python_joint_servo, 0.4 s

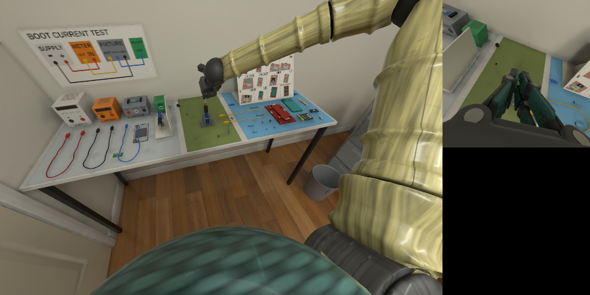R joints 137 37 40 115 64 43 86, 830 -171 1000, 72 5 -69, 6 -100 0, 6. Torso joints 523. Base. Camera 126 -25 1371, 65 -21 -73, -31 -95 0
arm.servo_j([2.388, 0.648, 0.703, 2.004, 1.122, 0.758, 1.495])
arm.gripper.move(0.006)
torso.move(0.523)
base.move(0.000, 0.000, 0.000)

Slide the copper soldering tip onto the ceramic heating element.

arm.servo_j([2.374, 0.648, 0.702, 2.007, 1.099, 0.758, 1.513])
arm.gripper.move(0.000)
